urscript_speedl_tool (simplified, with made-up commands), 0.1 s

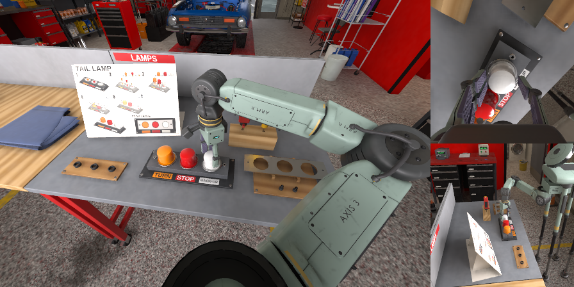R -13 429 372, 0 100 0, 37 0 -93, 62. Base. Head 8 45. Camera 510, 0 71 71, 100 0 0

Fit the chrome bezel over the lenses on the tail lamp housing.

speedl(in_tool([0.074, 0.029, -0.136, 0.00, 0.00, 0.17]), a=5)
rq_move(122)
set_base([0.000, 0.000, 0.00])
set_head([0.00, 0.00])
